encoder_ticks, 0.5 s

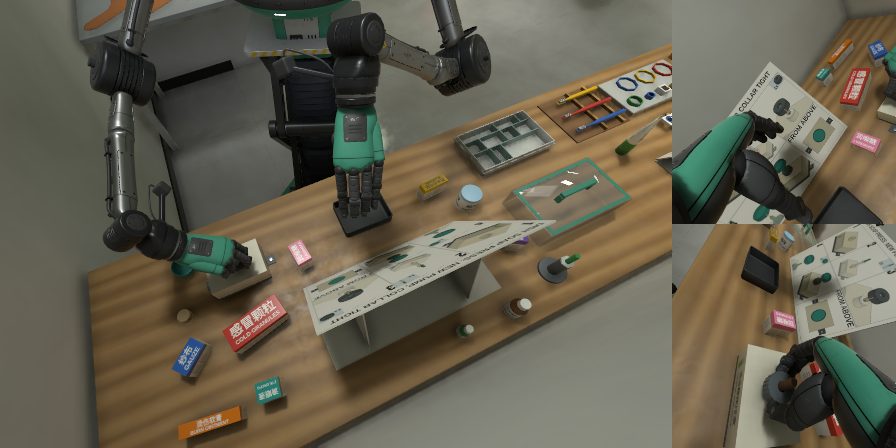R joints 48 28 -47 57 86 -75 -81, 525 -165 878, 0 -1 -100, -1 100 -1, 34, tips 16 22 124, 24 71 125, 5 70 125, -10 42 56, -22 42 51. L joints 34 28 -37 123 20 -102 46, 450 99 1066, -1 0 -100, -100 0 1, 96, tips 15 12 123, 21 -106 124, 4 -106 125, -13 -107 122, -28 -104 102. Torso joints 376. Base. Camera 764 98 1517, -46 -4 -89, 0 100 -4
2594,2366,1509,2692,3023,1192,1126,34,16,22,124,24,71,125,5,70,125,-10,42,56,-22,42,51,2438,2363,1625,3446,2272,888,2568,96,15,12,123,21,-106,124,4,-106,125,-13,-107,122,-28,-104,102,376,0,0,2048

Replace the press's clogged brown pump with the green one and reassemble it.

2663,2298,1483,2549,3034,1086,934,18,17,44,118,23,60,123,6,62,122,-11,43,56,-21,42,51,2436,2364,1627,3448,2274,889,2568,96,15,12,123,21,-106,124,4,-106,125,-13,-107,122,-28,-104,102,376,0,0,2048
